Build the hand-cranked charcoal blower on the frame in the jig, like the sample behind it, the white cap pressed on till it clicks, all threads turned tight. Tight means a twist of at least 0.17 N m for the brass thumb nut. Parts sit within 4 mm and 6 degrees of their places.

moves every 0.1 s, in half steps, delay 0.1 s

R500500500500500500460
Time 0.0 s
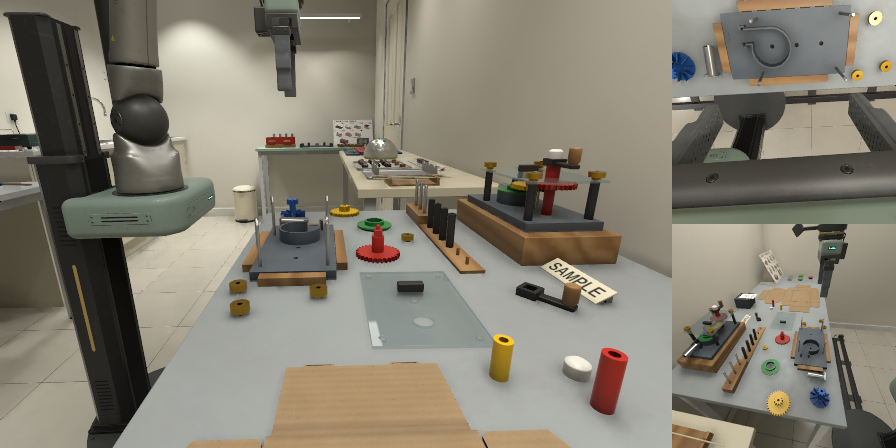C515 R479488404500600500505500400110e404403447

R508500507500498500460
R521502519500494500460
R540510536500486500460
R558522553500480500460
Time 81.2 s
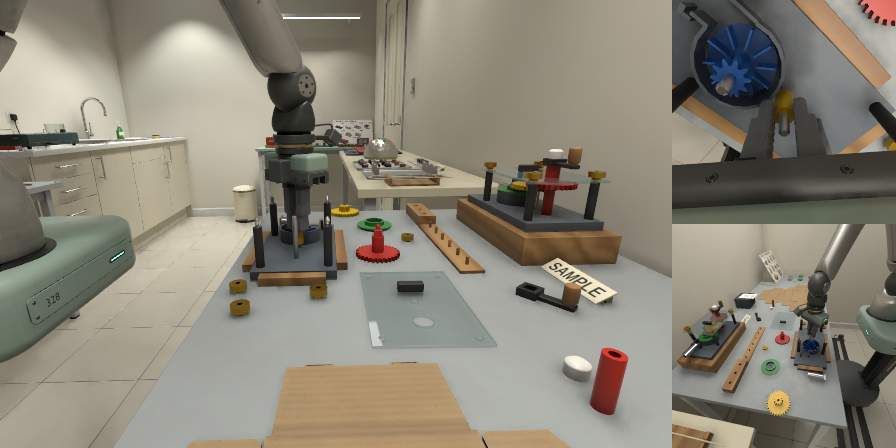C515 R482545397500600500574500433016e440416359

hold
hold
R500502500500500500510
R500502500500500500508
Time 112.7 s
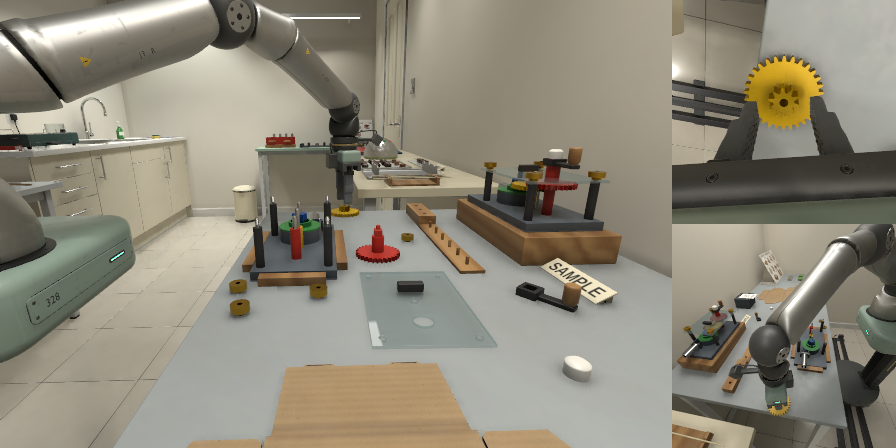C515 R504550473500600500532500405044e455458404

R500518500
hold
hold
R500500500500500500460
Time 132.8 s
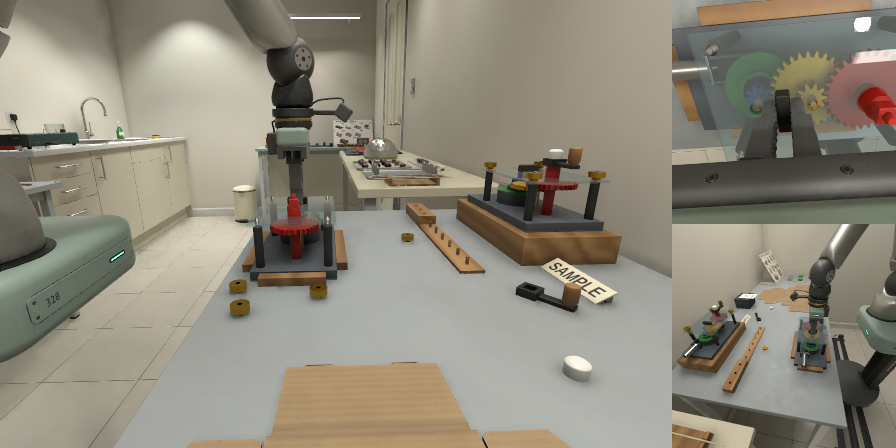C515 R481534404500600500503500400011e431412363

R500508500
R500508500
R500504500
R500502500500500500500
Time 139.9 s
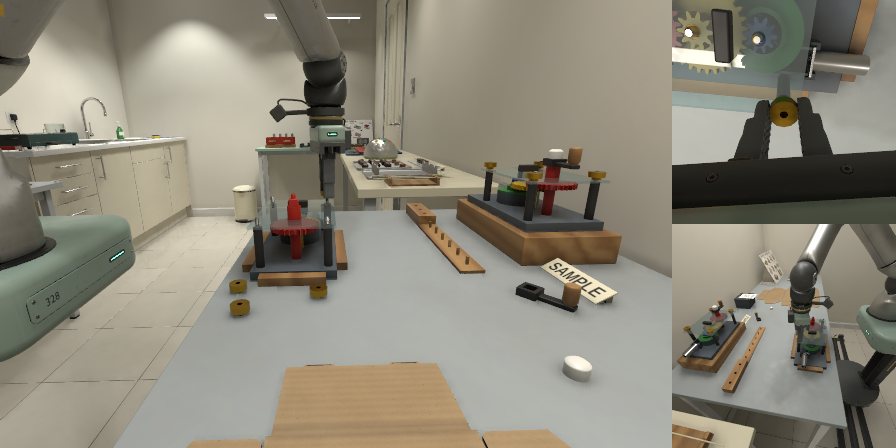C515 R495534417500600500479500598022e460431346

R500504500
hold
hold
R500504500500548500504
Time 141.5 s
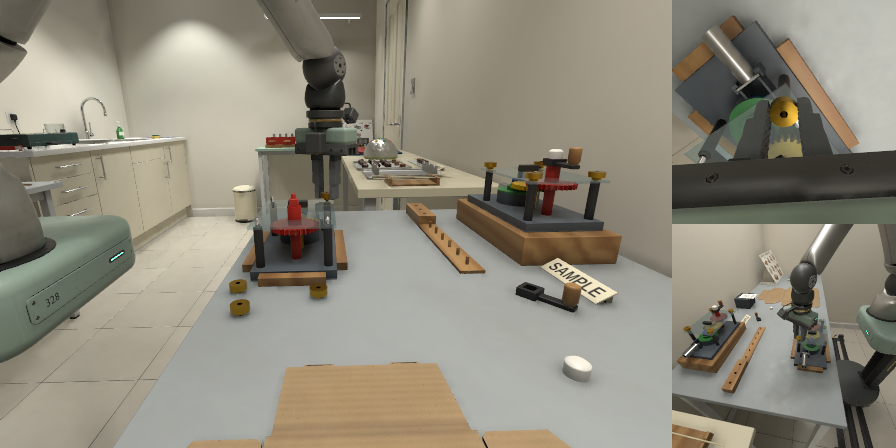C515 R494535416500600500581500442022e446421363

R502502501500616500500
R502502501500616500500
R502502501500614500500
R502502501500614500500
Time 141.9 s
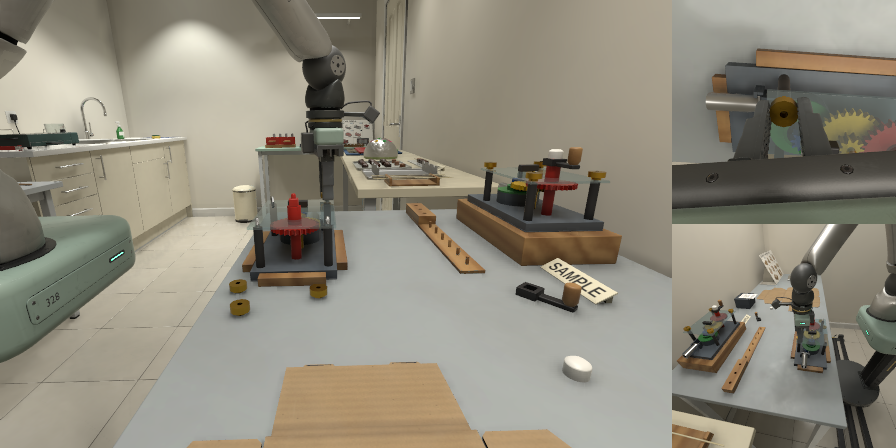C515 R494535417500600500507500400022e441420370

R502502501500614500500
R502502501500614500500
R502502501500614500500
R502502501500616500500
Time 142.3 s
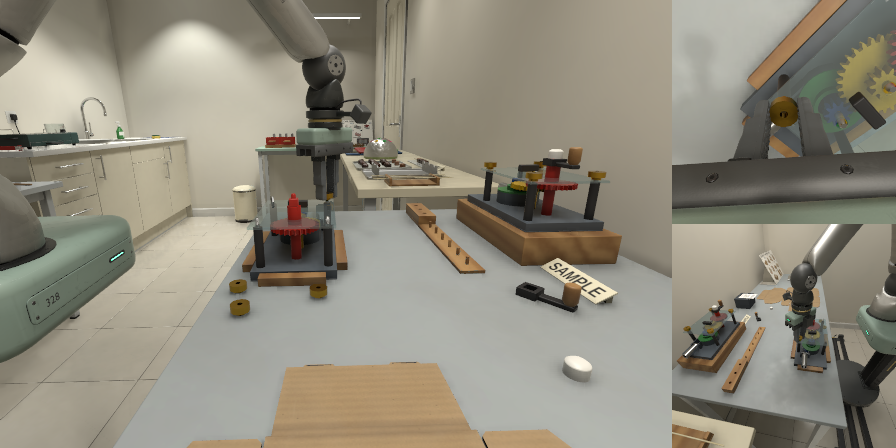C515 R494535417500600500429500429022e437419376

R502502501500616500500e486502524
R502502501500614500500
R503502499500614500500
R500502500500614500500
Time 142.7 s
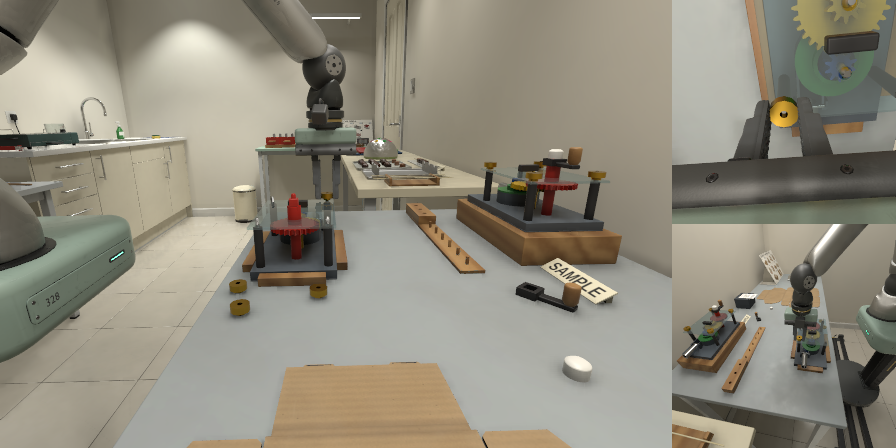C515 R494535417500600500400500509022e433419381

R500502500500606500500
R500502500500566500500
R500502500500524500500
hold
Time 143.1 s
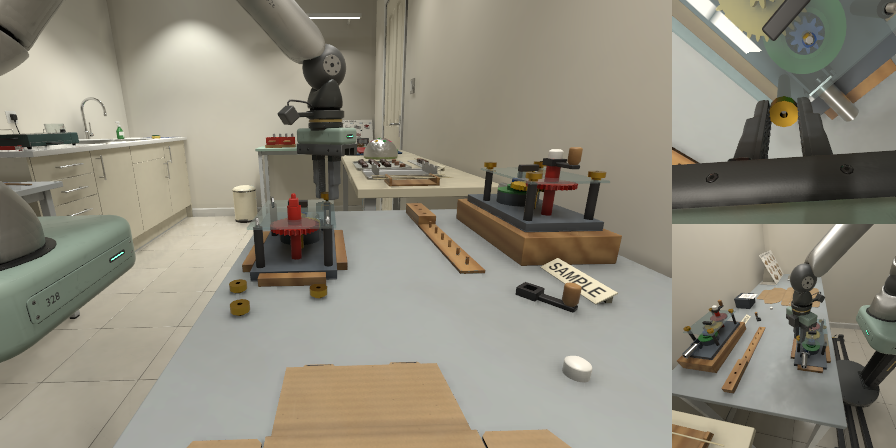C515 R494535417500600500424500565022e430420386

hold
R500502500500450500511
R500502500500400500500
R500502500500382500500
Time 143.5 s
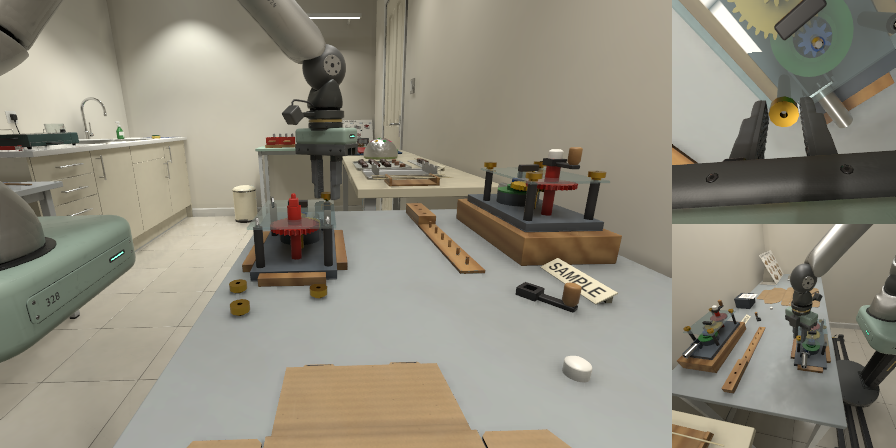C515 R494535417500600500410500544033e431420386

R500498500500382500500
R500498500500384500500
R500500500500384500500
R500500500500384500500
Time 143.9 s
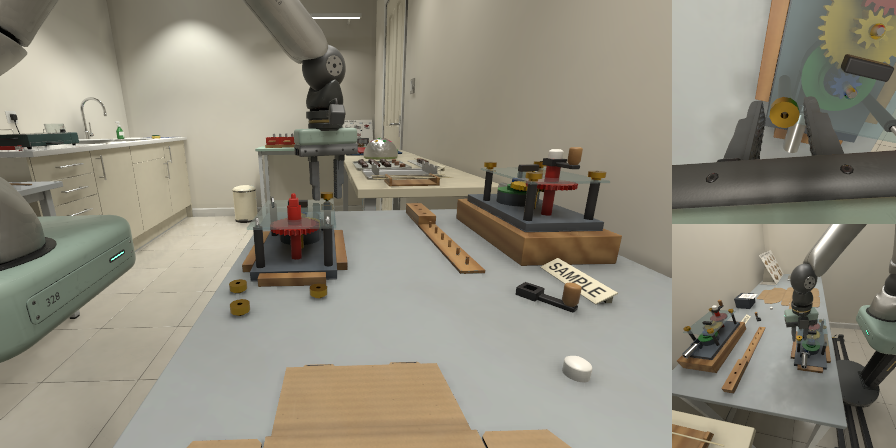C515 R494535417501600500410501457033e435419380

R500500500500384500500
R500500500499384502500
R500500500499382502500e526504466
R500500500500382500500
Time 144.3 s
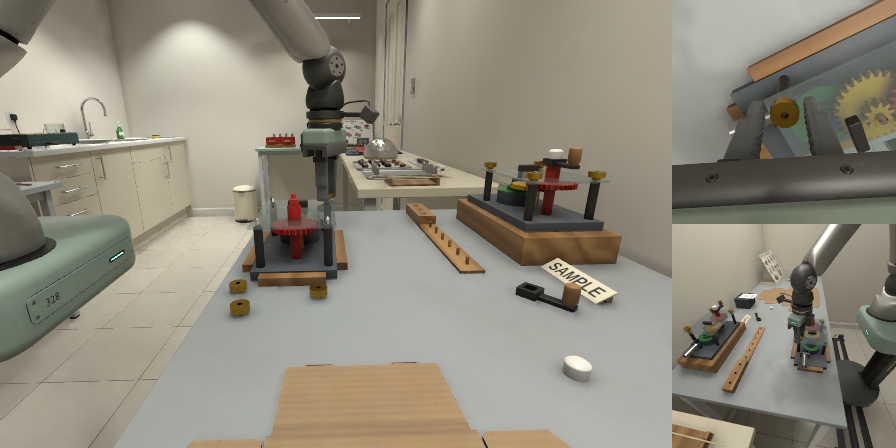C515 R494535417500600500478500403033e439419374

R500500500500384500500
R500500500500384500500
R500500500500384500500
R500500500500384500500
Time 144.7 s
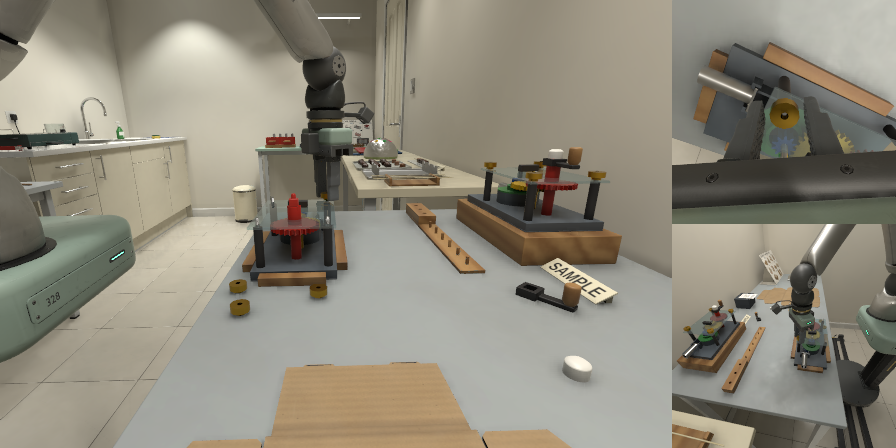C515 R495535417500600500563500422033e444420367

R500500500500384500500
R501500498500384500500
R500500500499384502500
R499500502500384500500
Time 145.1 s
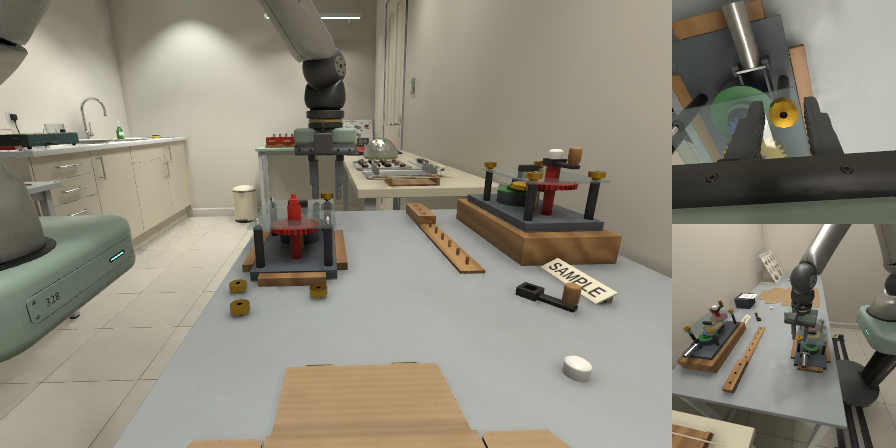C515 R494535417500600500600500500033e448422360

R500500500500384500500
R500500500500384500500
R500500500500384500500e530524462
R500500500500382500500
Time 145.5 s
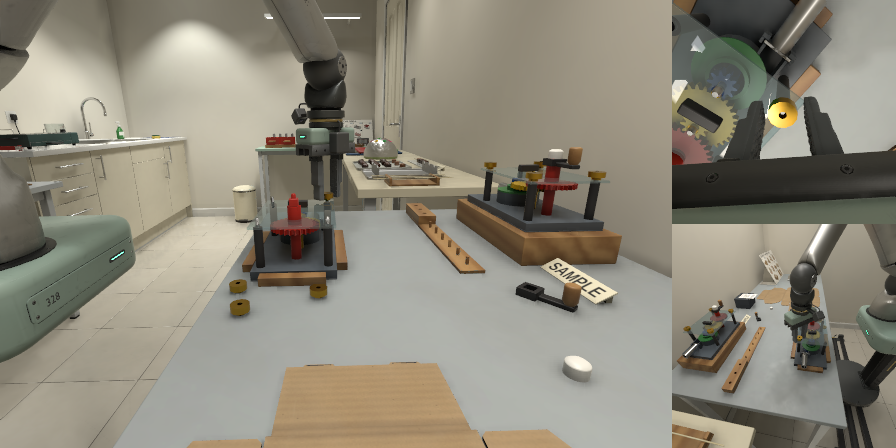C515 R494535417500600500562500578033e454426354

R501500498500400500483
R500500500500484500500
R499500502500572500500
R499502502500610500500
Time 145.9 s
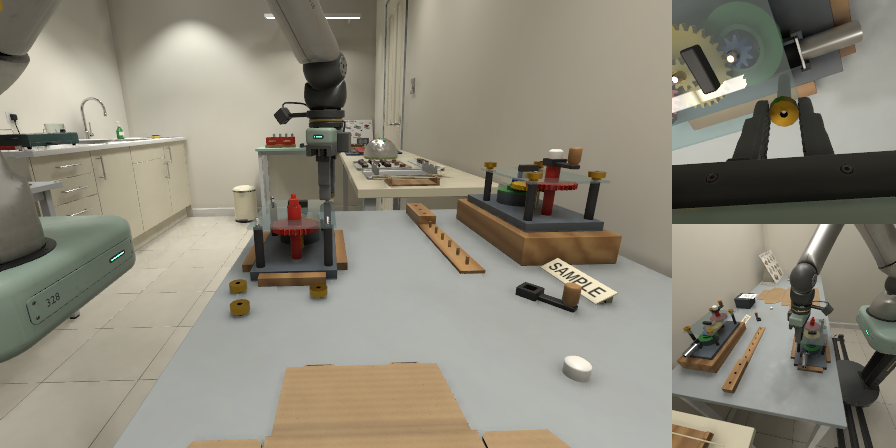C515 R495535417500600500530500595024e458429348

R499502502500616500500
R499502502500618500490
R499502502500618500500
R499502502500616500500
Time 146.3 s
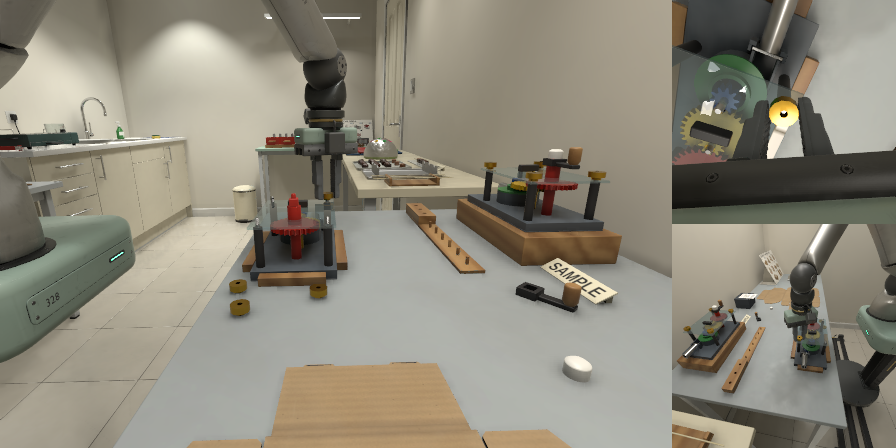C515 R494535417500600500593500537024e452424356

R501502503500616500500
R501502503500618500500
R501502503500618500500
R502502501500616500500
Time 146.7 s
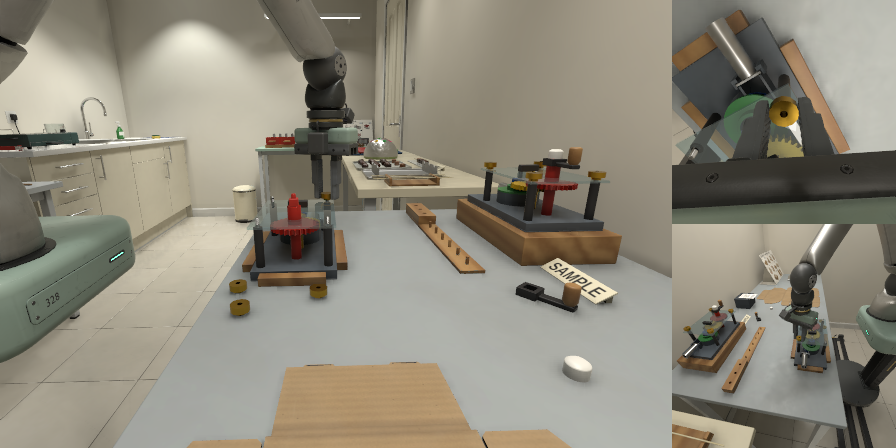C515 R494535417500600500587500450024e447421363

R502502501500616500500
R502502501500618500500
R502502501498618499500
R502502501500616500500e485498523
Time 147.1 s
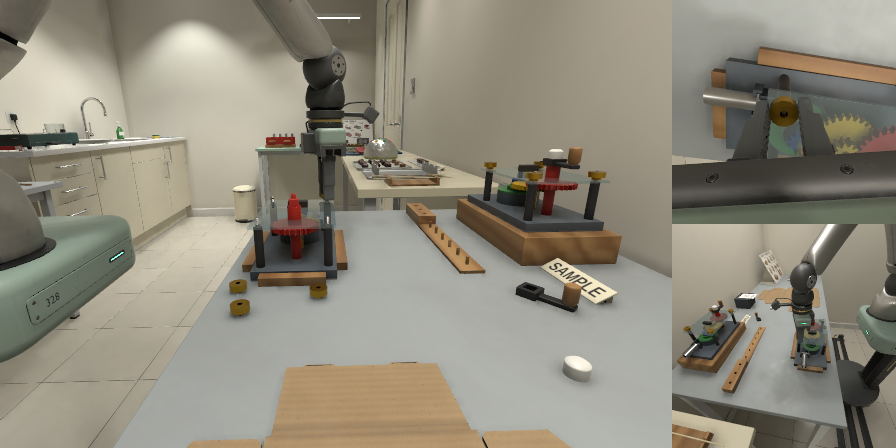C515 R494535417500600500515500401024e442420369

R502502501500618500500
R502502501500618500500
R502502501500618500500
R502502501498616499500
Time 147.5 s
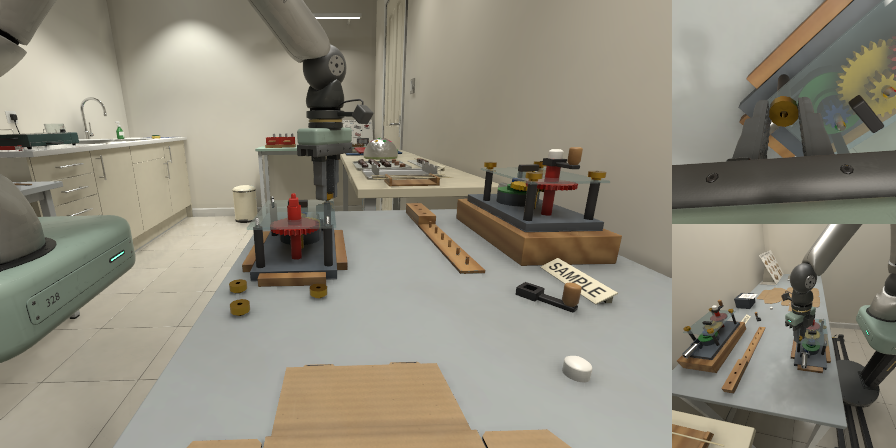C515 R494535417500600500432500426024e438419375

R503502499498616499500
R501502498500616500500
R500502500500618500500
R500502500500618500500
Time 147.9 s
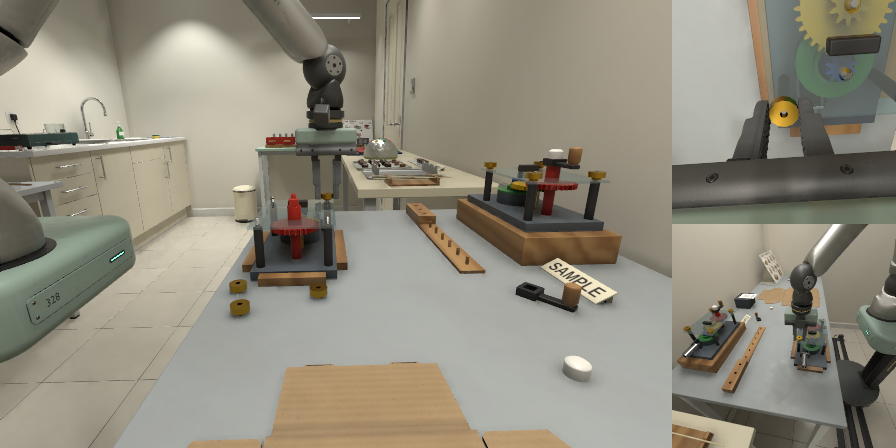C515 R494535417500600500400500507024e433419381

R500502500500608500500
R500502500500566500500
R500502500500522500500
R500502500500504500500
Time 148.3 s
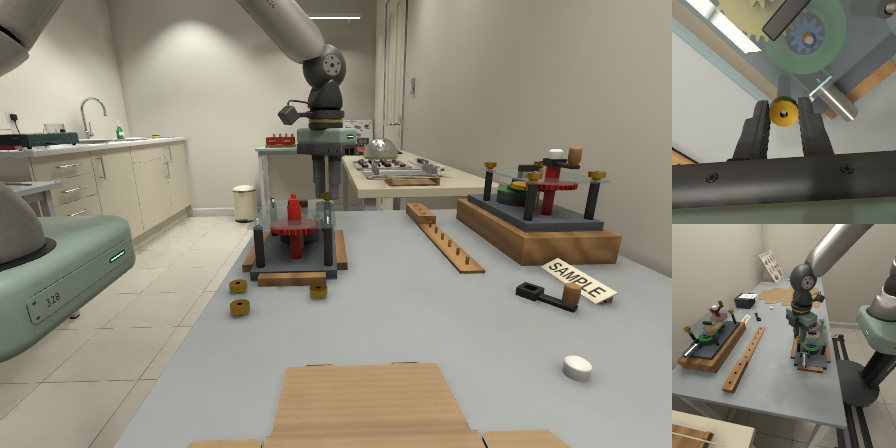C515 R494535417500600500424500564024e430420387

hold
R500502500500492500510
R500502500500450500509
R500500500500406500500
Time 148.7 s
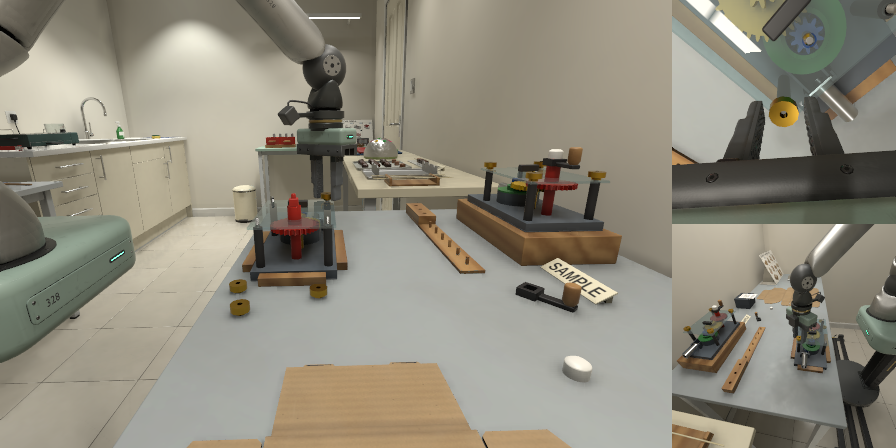C515 R494535417500600500419500559034e430420387

R501498498500386500500
R500500500500384500500
R500500500500384500500e523498467
R500500500500384500500
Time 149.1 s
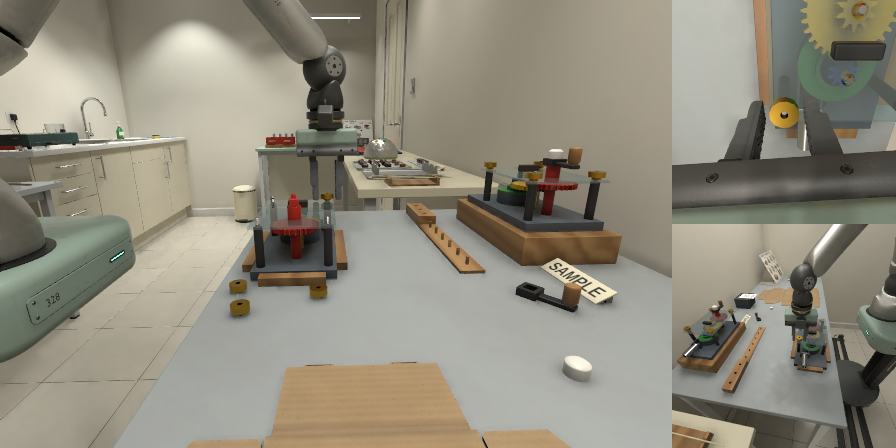C515 R494535417500600500403500477033e434419381

R500500500500384500500
R500500500500382500500
R500500500500382500500
R500500500499384502500
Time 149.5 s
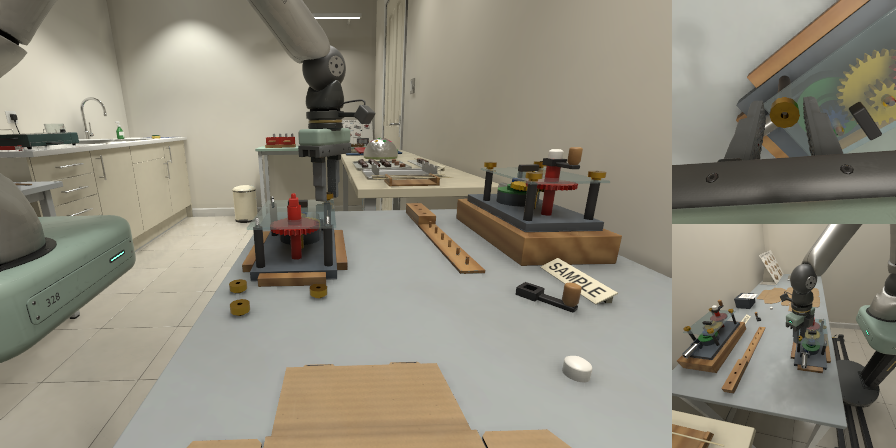C515 R495535417500600500457500410033e438419374

R500500500499384502500
R500500500500384500500
R500500500500384500500
R500500500500384500500
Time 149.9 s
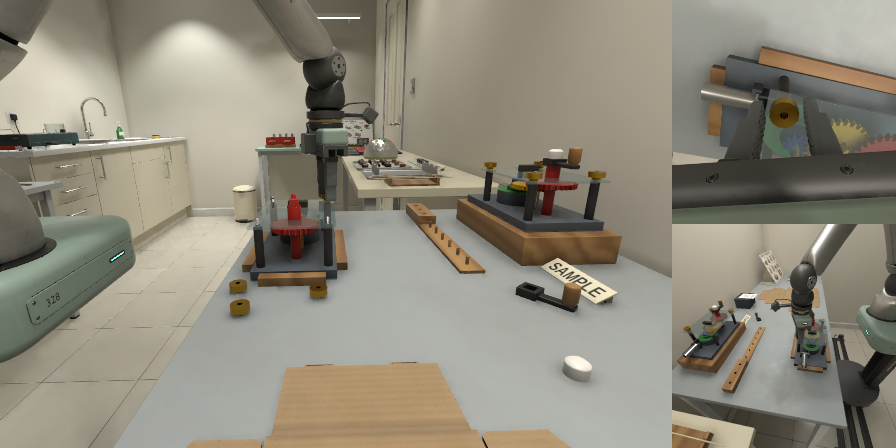C515 R494535417500600500544500410033e442420369

R500500500500384500500
R498500499500384500500
R500500500500384500500e528512466
R500502500500384500500
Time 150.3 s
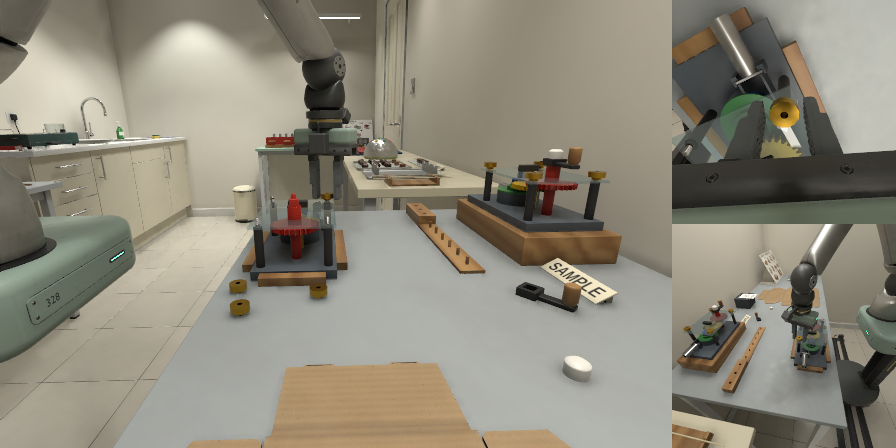C515 R494535417500600500598500478033e447421362

R500502500500384500500
R500500500499384502500
R502500501500384500500
R500500500500384500500
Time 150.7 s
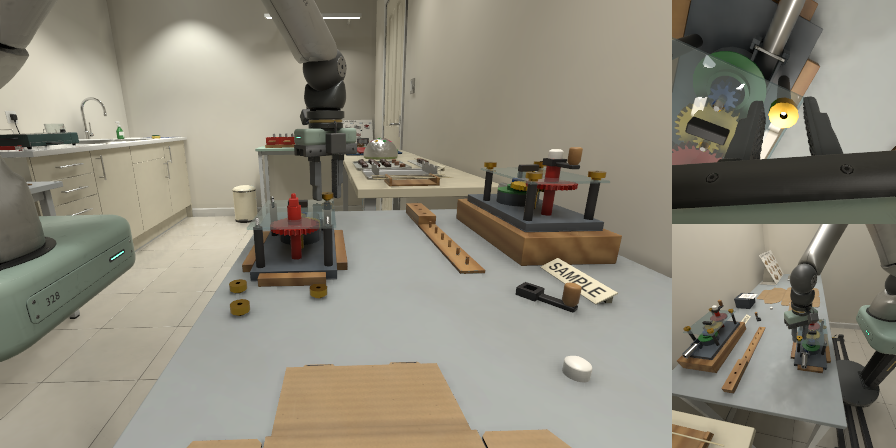C515 R495535417500600500578500563033e453425355

R498500499500384500500
R501500498500400500484
R500500500500482500500
R499500502500570500500
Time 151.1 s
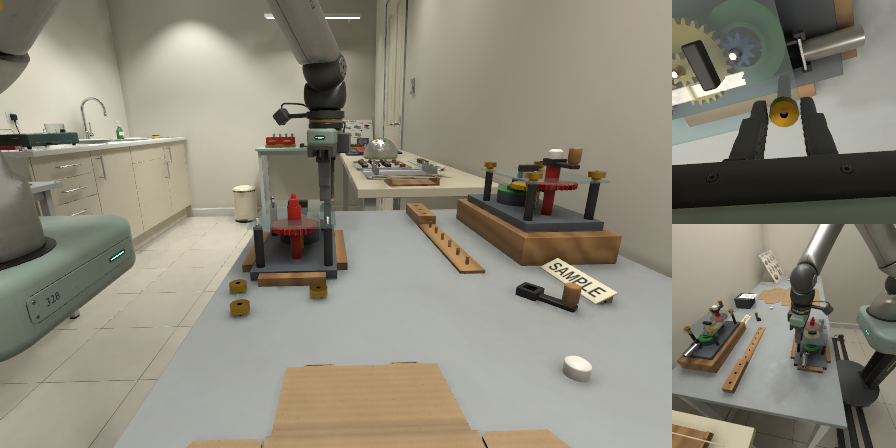C515 R494535417500600500515500599023e458429348

R500500500500610500500
R499500502500618500500
R499500502500618500493
R499500502500616500504e478488527
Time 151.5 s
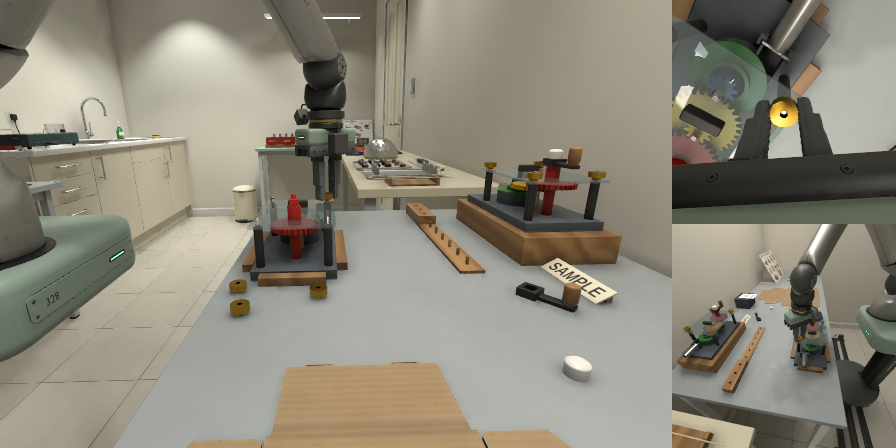C515 R494535417500600500582500557022e453425354

R499500502500616500500
R499500502500618500500
R501500503500618500500
R502500501500616500500
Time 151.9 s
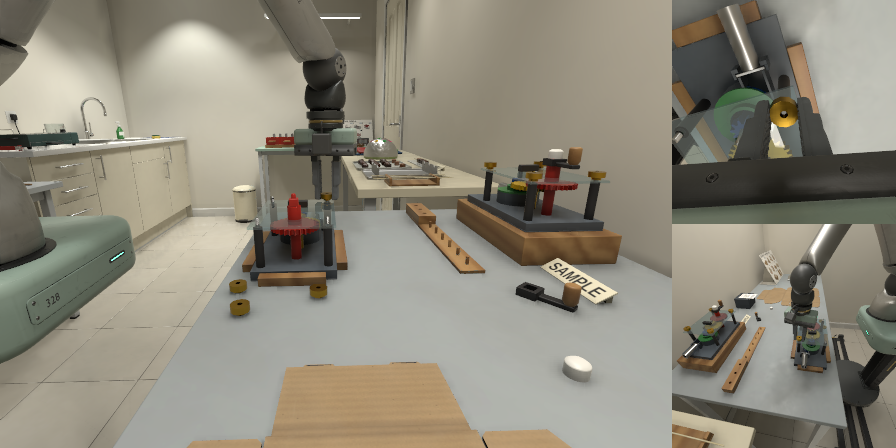C515 R494535417500600500596500471022e448422361

R502500501500616500500
R502500501500616500500
R502500501500618500500
R502502501500618500500
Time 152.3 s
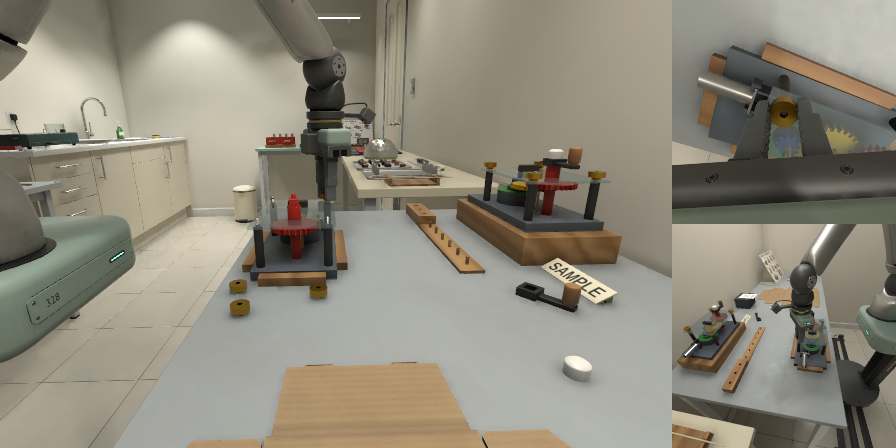C515 R494535417500600500537500407022e443420367

R502502501500616500500
R502502501500616500500
R502502501500618500500
R502502501498616499500
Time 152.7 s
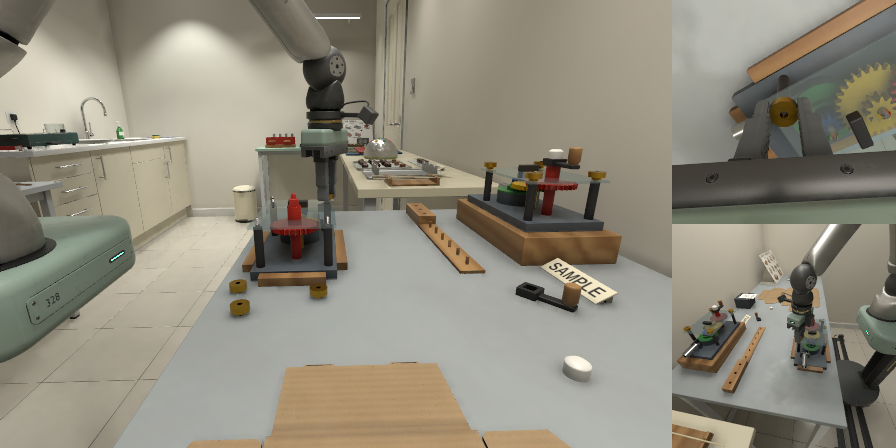C515 R494535417500600500450500413022e439419374

R502502501498616499500
R500502500500616500500
R500502500500616500500
R500502500500618500500e487502523
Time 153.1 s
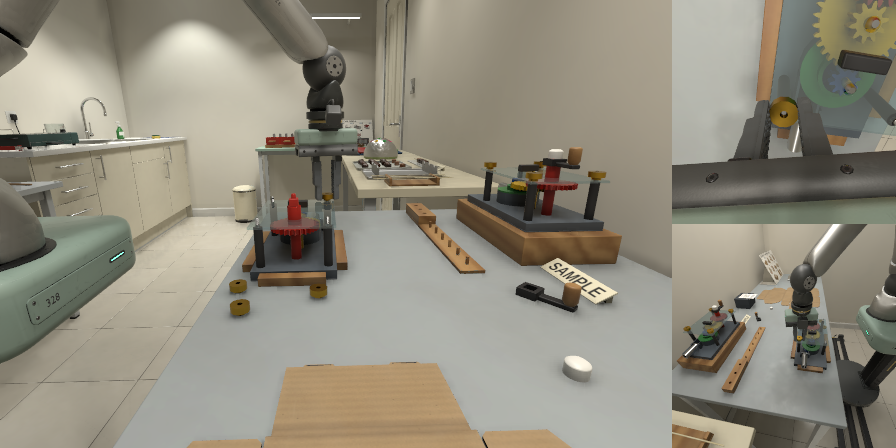C515 R494535417500600500401500484022e434419380

R500502500500618500500
R500502500500608500500
R500502500500566500500
R500500500500522500500
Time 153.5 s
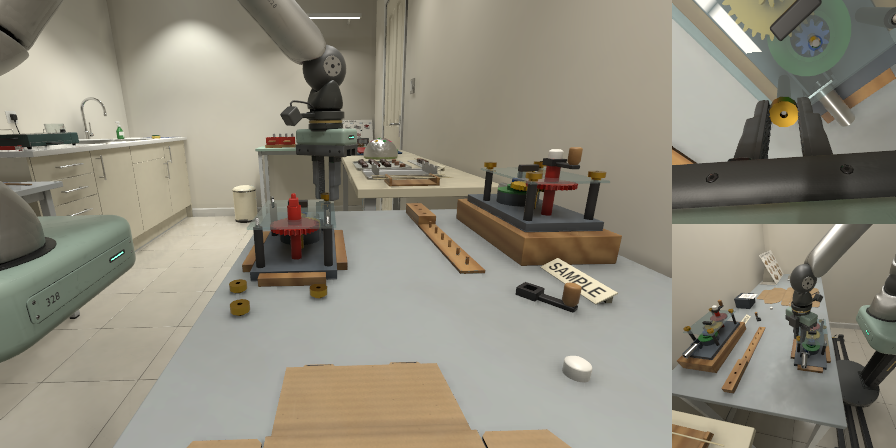C515 R494535417500600500421500562022e431420386

hold
hold
R500502500500450500511
R500502500500400500500
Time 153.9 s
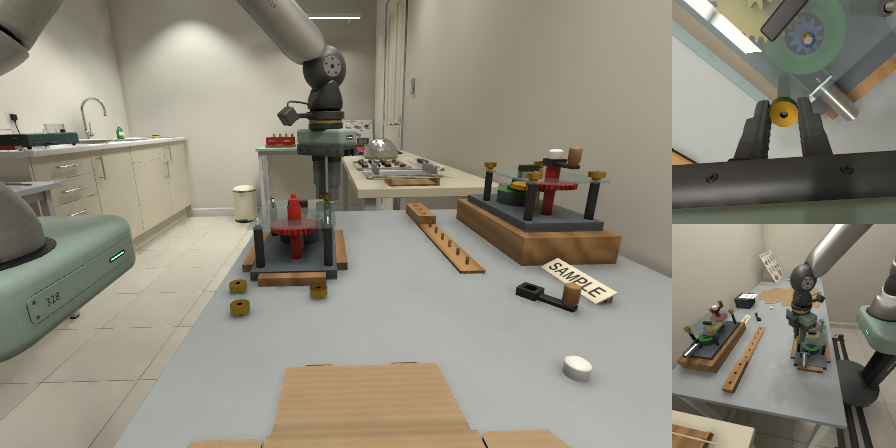C515 R494535417500600500421500561022e430420386

R500500500500384500500
R500498500500384500500
R500500500500384500500
R500500500500384500500
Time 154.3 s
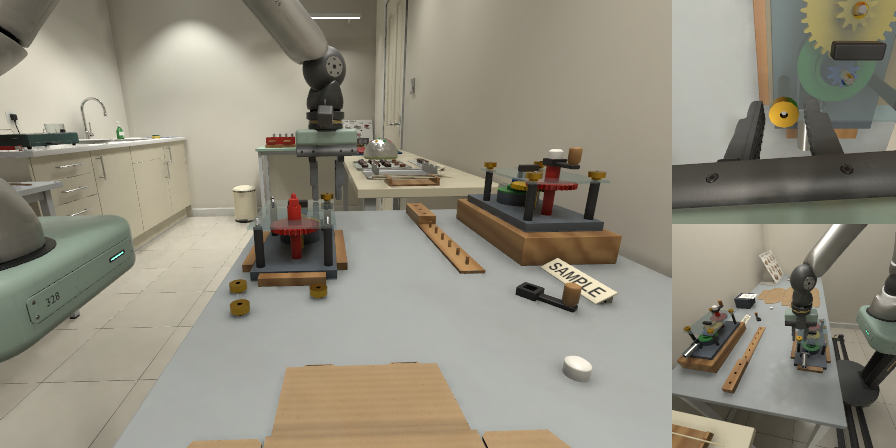C515 R494535417500600500403500477033e434419381

R500500500500384500500
R501500498500384500500
R500500500500384500500
R500500500500384500500
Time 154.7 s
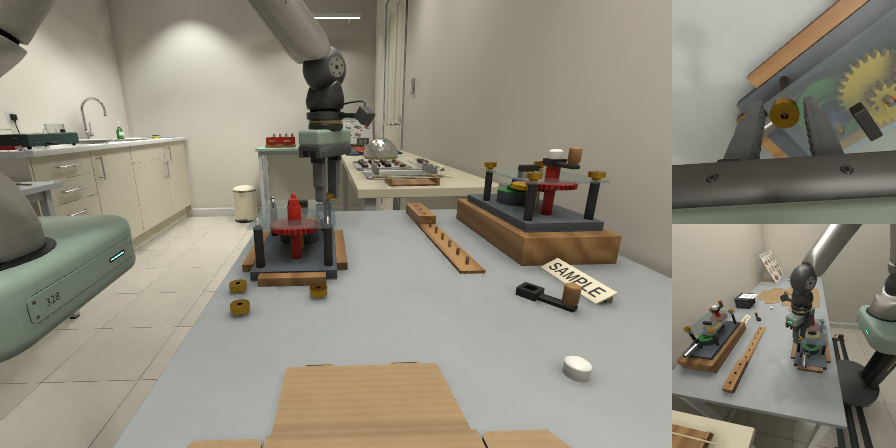C515 R495535417500600500457500410033e438419375

R500500500499384502500
R500500500499384502500
R500500500500382500500
R500500500500384500500
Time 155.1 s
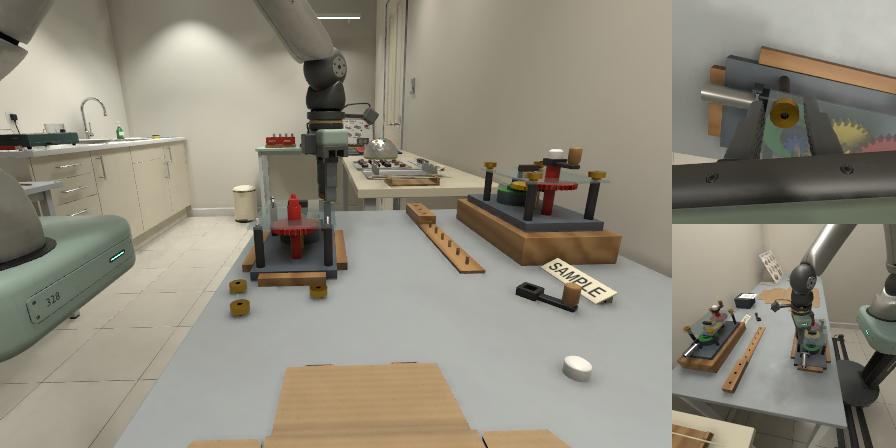C515 R495535417500600500544500410033e443420369

R500502500500384500500e526510466
R500500500500384500500
R501500498500384500500
R499500502500384500500
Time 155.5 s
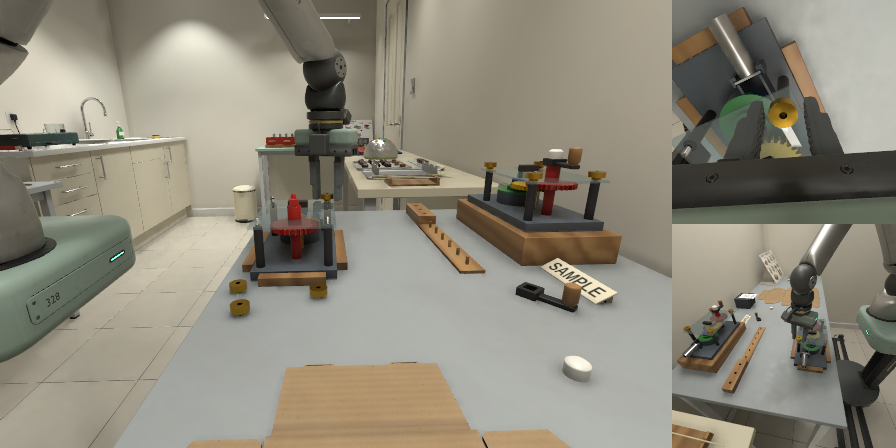C515 R494535417500600500598500478033e448422362

R500500500500384500500
R498500499500382500500
R500502500500384500500
R500502500500384500500
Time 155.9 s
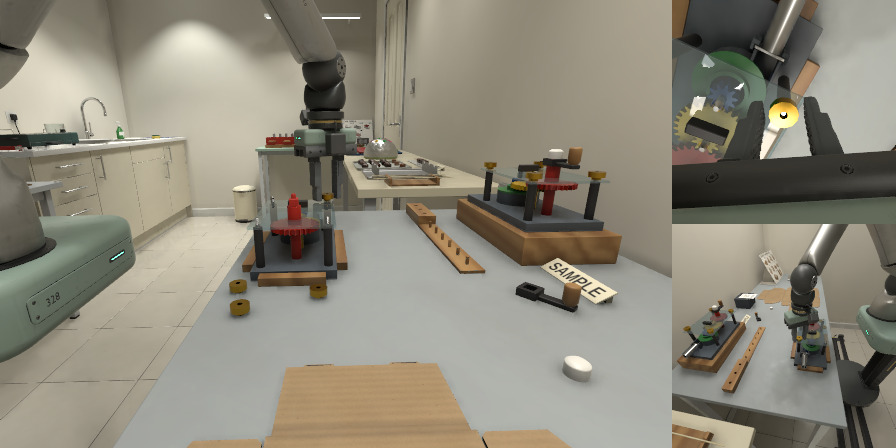C515 R494535417500600500578500563033e453425355

R500500500500384500500
R500500500499400502483
R500500500500484500500e509508491
R502500501500572500500
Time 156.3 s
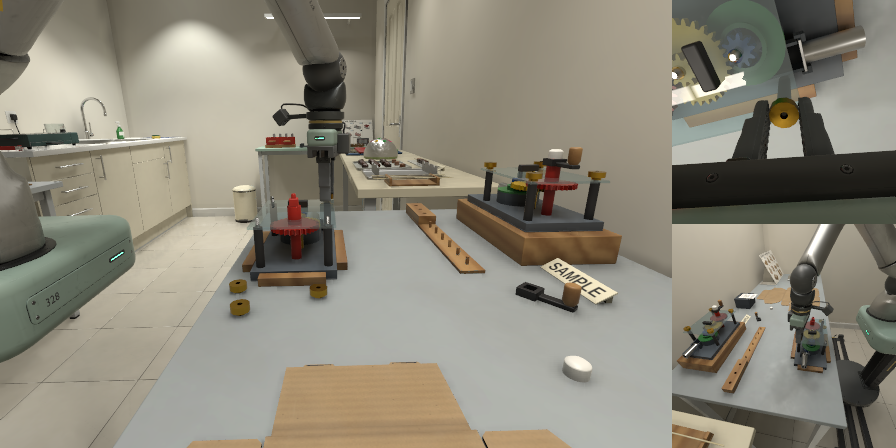C515 R494535417500600500515500599024e458429349

R500500500500610500500
R500500500500618500500
R500500500500618500490
R500500500500616500500
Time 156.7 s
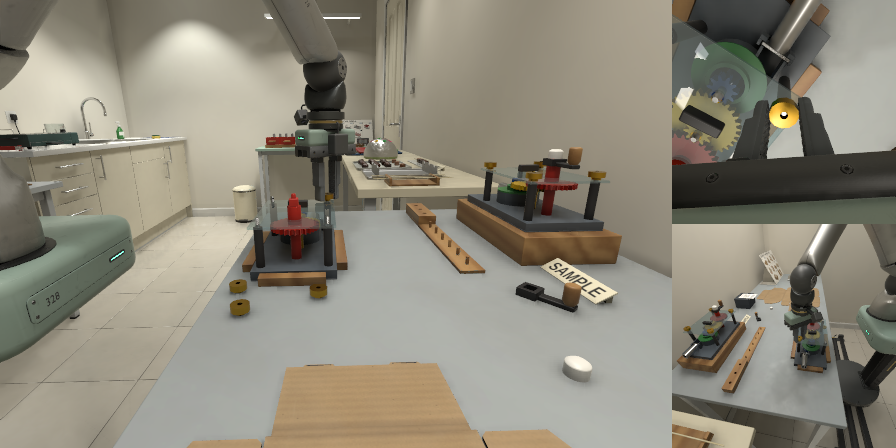C515 R494535417500600500582500557024e454426354

R500500500500616500500
R500500500498616499500
R500500500498618499500
R500500500500618500500
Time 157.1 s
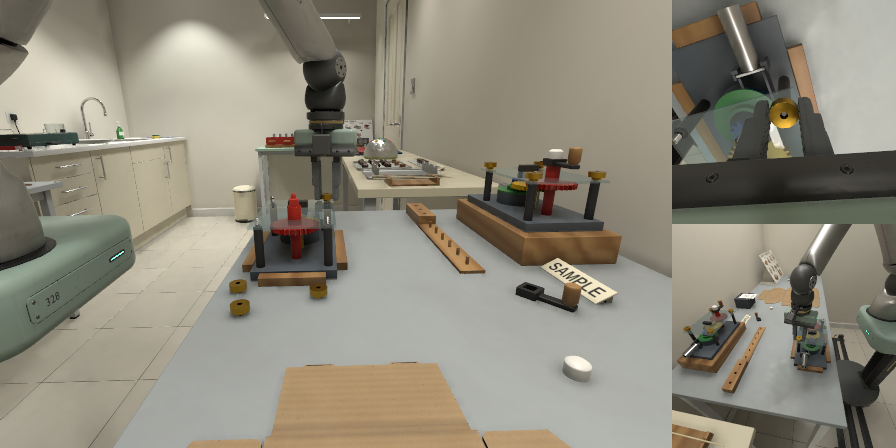C515 R494535417500600500596500471024e448422361

R500500500500616500500
R500500500500616500500
R500500500500616500500
R500500500500616500500
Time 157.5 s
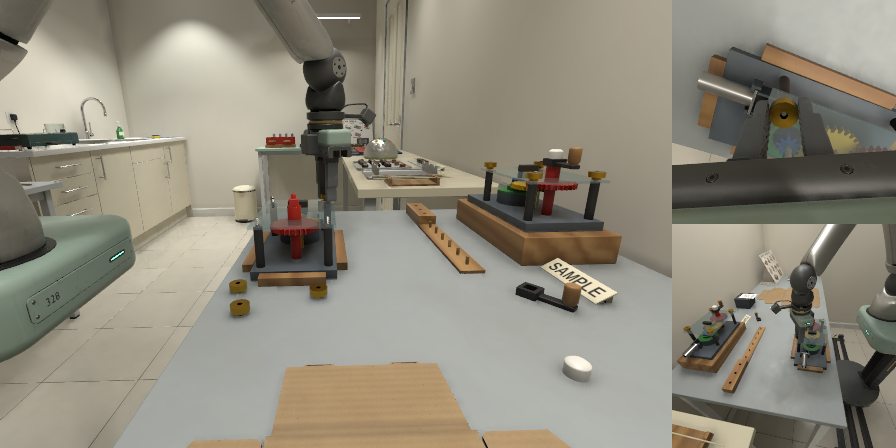C515 R494535417500600500537500407024e443420368

R500500500500616500500
R500500500500616500500
R500502500500616500500
R500502500500616500500e486500522
